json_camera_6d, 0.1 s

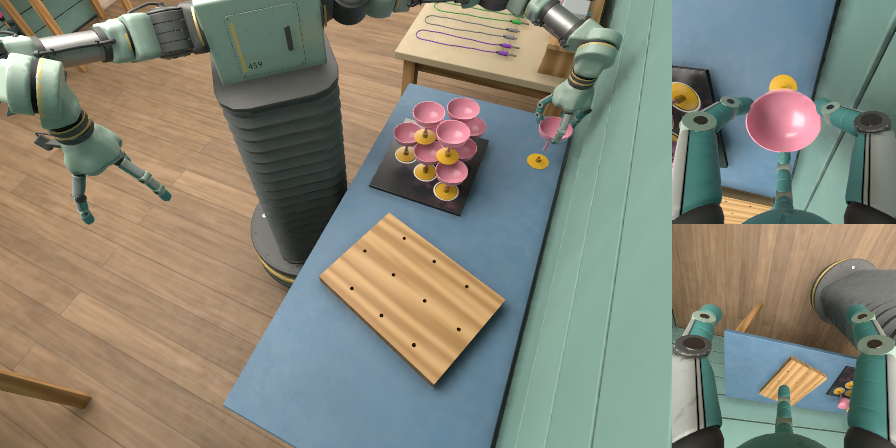R -401 -66 751, 8 54 84, 66 -66 36, 142, tips 0 -82 147, 71 41 147, -71 41 147. L 606 -265 1080, 8 53 84, 98 -20 3, 76, tips 0 45 146, 40 -23 146, -40 -23 146. Base. Camera 952, -8 -54 -84
{"right": {"position": [-0.401, -0.066, 0.751], "rotation": [-0.744, -0.530, 0.406, 0.664, -0.656, 0.359], "gripper": 0.142, "thumb": [0.000, -0.082, 0.147], "index": [0.071, 0.041, 0.147], "middle": [-0.071, 0.041, 0.147]}, "left": {"position": [0.606, -0.265, 1.080], "rotation": [-0.183, -0.825, 0.535, 0.980, -0.198, 0.030], "gripper": 0.076, "thumb": [0.000, 0.045, 0.146], "index": [0.040, -0.023, 0.146], "middle": [-0.040, -0.023, 0.146]}, "base": [0.000, 0.000, 0.000]}

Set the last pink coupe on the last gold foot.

{"right": {"position": [-0.401, -0.066, 0.750], "rotation": [-0.744, -0.530, 0.406, 0.664, -0.657, 0.358], "gripper": 0.142, "thumb": [0.000, -0.082, 0.147], "index": [0.071, 0.041, 0.147], "middle": [-0.071, 0.041, 0.147]}, "left": {"position": [0.608, -0.250, 1.103], "rotation": [-0.183, -0.824, 0.536, 0.980, -0.199, 0.030], "gripper": 0.061, "thumb": [0.000, 0.033, 0.144], "index": [0.023, -0.013, 0.143], "middle": [-0.023, -0.013, 0.142]}, "base": [0.000, 0.000, 0.000]}
